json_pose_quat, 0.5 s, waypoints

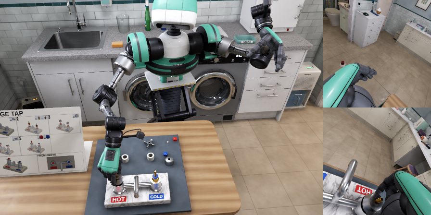R 622 -430 117, -1 0 -100, 89 -46 -1, 24, tips 15 19 124, 14 70 125, 7 45 63, -10 43 57, -22 42 51. L 525 191 480, 43 -65 -63, -72 -67 19, 96, tips 15 12 123, 21 -106 124, 4 -106 125, -13 -107 122, -28 -104 102. Base. Camera 1210 -414 923, -75 22 -63, 28 96 -1
{"right": {"position": [0.622, -0.430, 0.117], "rotation": [0.004, -0.853, -0.521, 0.002], "gripper": 0.024, "thumb": [0.015, 0.019, 0.124], "index": [0.014, 0.070, 0.125], "middle": [0.007, 0.045, 0.063], "ring": [-0.010, 0.043, 0.057], "little": [-0.022, 0.042, 0.051]}, "left": {"position": [0.525, 0.191, 0.480], "rotation": [0.249, 0.842, -0.324, 0.352], "gripper": 0.096, "thumb": [0.015, 0.012, 0.123], "index": [0.021, -0.106, 0.124], "middle": [0.004, -0.106, 0.125], "ring": [-0.013, -0.107, 0.122], "little": [-0.028, -0.104, 0.102]}, "base": [0.000, 0.000, 0.000]}

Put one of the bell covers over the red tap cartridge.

{"right": {"position": [0.621, -0.429, 0.106], "gripper": 0.009, "thumb": [0.015, 0.028, 0.123], "index": [0.016, 0.061, 0.123], "middle": [0.006, 0.045, 0.063], "little": [-0.021, 0.041, 0.052]}}
